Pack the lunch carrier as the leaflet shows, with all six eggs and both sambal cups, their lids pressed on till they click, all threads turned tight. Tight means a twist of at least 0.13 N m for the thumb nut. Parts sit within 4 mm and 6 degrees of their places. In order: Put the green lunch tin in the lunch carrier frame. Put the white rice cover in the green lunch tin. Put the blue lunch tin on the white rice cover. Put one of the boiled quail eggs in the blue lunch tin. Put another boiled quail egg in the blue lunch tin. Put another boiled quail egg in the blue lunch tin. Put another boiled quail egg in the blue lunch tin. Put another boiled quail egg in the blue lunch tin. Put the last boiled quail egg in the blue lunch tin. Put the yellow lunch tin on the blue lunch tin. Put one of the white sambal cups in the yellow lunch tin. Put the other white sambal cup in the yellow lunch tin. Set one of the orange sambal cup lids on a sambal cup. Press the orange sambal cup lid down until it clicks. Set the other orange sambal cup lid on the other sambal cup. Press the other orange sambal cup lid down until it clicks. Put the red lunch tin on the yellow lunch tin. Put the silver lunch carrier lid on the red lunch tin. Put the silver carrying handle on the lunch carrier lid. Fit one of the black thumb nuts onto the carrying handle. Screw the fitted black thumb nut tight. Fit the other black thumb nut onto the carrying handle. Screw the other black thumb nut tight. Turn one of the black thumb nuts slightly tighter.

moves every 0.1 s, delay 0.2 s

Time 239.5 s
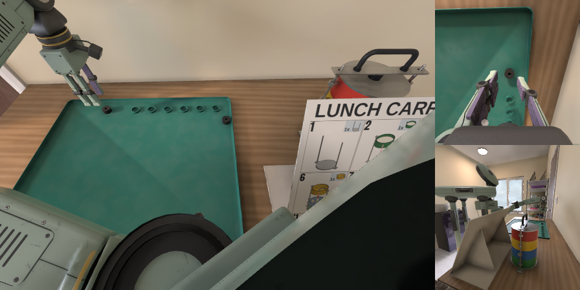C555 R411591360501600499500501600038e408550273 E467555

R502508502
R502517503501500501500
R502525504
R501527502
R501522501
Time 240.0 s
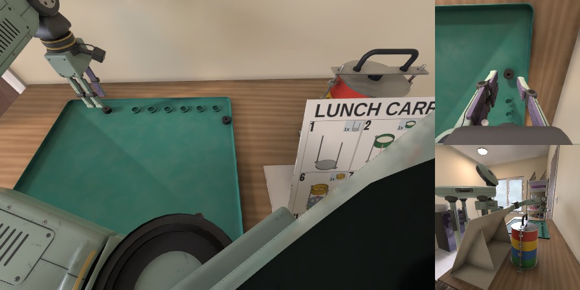C555 R412594361500600500500500600038e408551273 E467555

R500514500
R500506501
hold
R500500500
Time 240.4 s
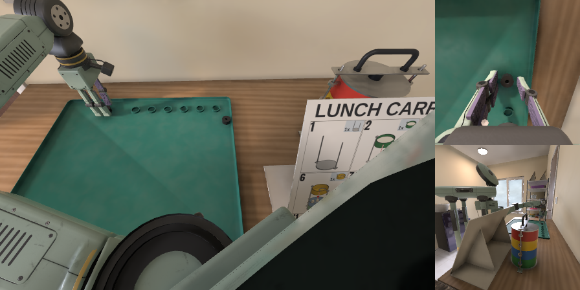C555 R412603362500600500500500600038e406555272 E467555

R500500499500500500481
hold
hold
hold
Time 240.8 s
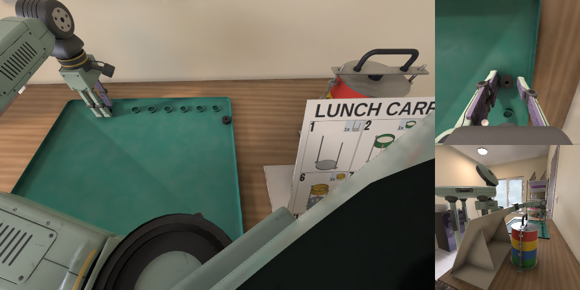C555 R412604362500600500500500600037e406556272 E467555

hold
hold
hold
hold
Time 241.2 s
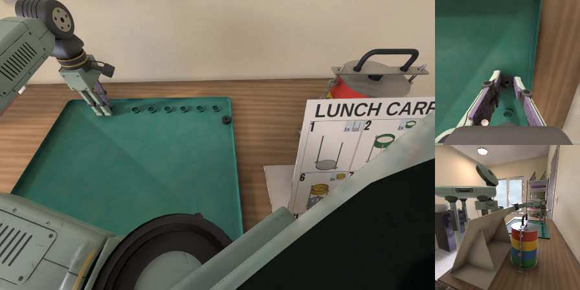C555 R412604362500600500500500600025e406556272 E467555

R500491500
R502482500
R508477499
R516476498
R530477495
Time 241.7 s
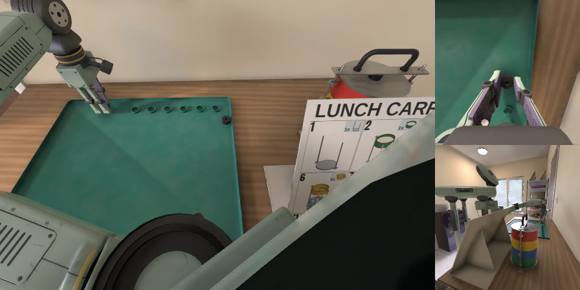C555 R412600362500600500500500600025e407554273 E467555

R543478493500499500500
R550481492
R552483492
R552484492499499499500
